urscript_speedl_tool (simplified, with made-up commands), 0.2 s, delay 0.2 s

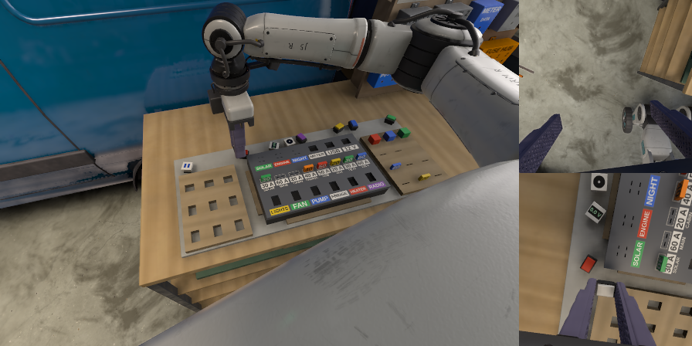R -52 415 385, 0 100 1, 30 1 -95, 28. L -484 229 -14, 0 100 0, 77 0 64, 128. Base. Head -28 53. Camera 505, 0 80 59, 100 0 0

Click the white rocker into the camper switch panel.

right: speedl(in_tool([0.199, 0.148, -0.003, 0.00, 0.01, 0.03]), a=5)
right: rq_move(255)
left: speedl(in_tool([0.000, 0.000, 0.000, 0.00, 0.00, 0.00]), a=5)
left: rq_move(0)
set_base([0.000, 0.000, 0.00])
set_head([0.00, 0.00])
